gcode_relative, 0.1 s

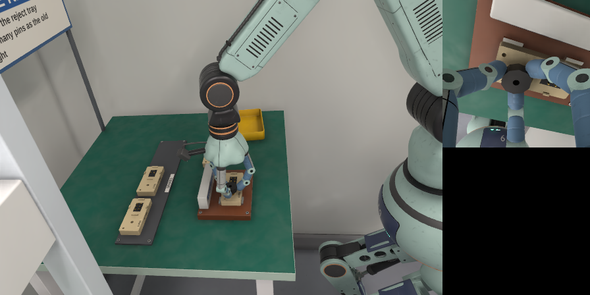R 410 71 851, 0 1 -100, -21 -98 -1, 23, tips 0 -19 146, 17 9 146, -17 10 146. Base. Camera 309 647 1376, 15 -80 -58, -99 -11 -10

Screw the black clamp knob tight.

G91 G1 X0.0 Y0.0 Z0.0 A0.0 B0.0 C-12.9 S8.3
